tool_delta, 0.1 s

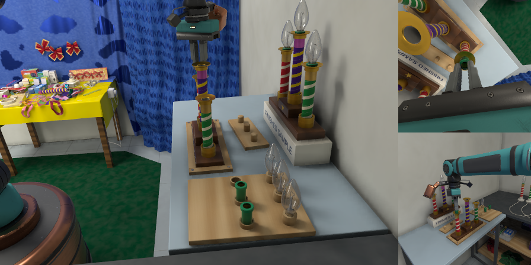R -12 220 863, 0 100 0, -87 0 50, 14. Camera 430, -3 45 89, 100 6 0

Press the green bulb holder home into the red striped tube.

R500500504500500500500
